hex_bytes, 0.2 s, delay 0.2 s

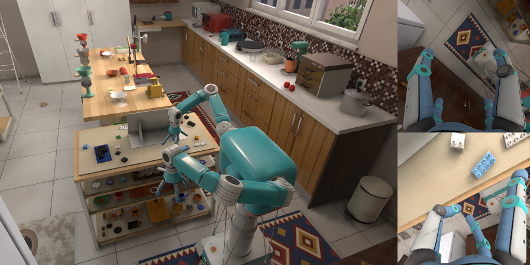R -122 1061 1457, -2 100 1, 58 2 -81, 16, tips 0 -15 123, 95 0 110, 0 15 123, -92 0 112. L -87 934 889, 0 100 -1, -38 1 93, 126, tips 0 73 123, 73 0 123, 0 -73 123, -73 0 123. Base. Camera 1202, 2 56 83, 100 -4 0

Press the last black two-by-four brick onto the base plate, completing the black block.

87F77D69B800800800DE7800800800800800800800800800800800800800800800800800800000800800800800800800800800800800800800800800800
